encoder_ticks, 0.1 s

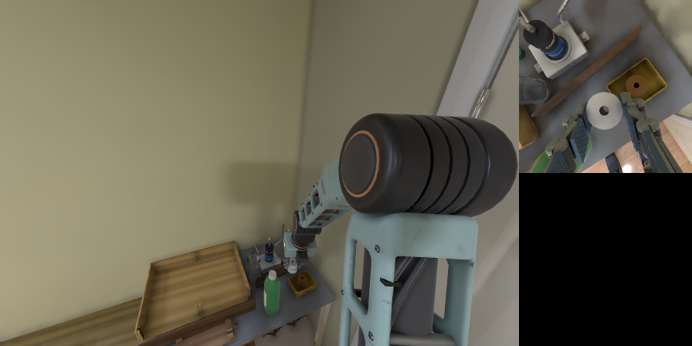R joints 21 13 10 129 -3 19 -1, 469 -81 165, 32 -4 -95, -12 -99 0, 37. Torso joints 442. Base. Camera 11 121 741, 91 -14 -38, -15 -99 0
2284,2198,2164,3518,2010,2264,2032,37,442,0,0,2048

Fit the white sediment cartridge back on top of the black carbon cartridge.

2252,2213,2166,3428,2000,2333,2053,29,442,0,0,2048
